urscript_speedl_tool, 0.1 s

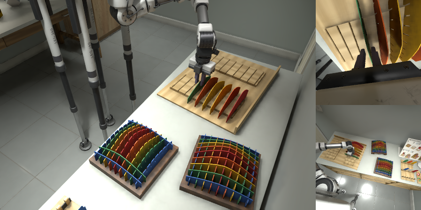R 203 730 921, 1 100 0, 79 0 -61, 18. Base. Camera 1631, 0 69 72, 100 -1 0

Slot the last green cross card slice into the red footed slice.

speedl(in_tool([0.000, 0.000, 0.000, 0.00, 0.00, 0.00]), a=5)
rq_move(247)
set_base([0.000, 0.000, 0.00])
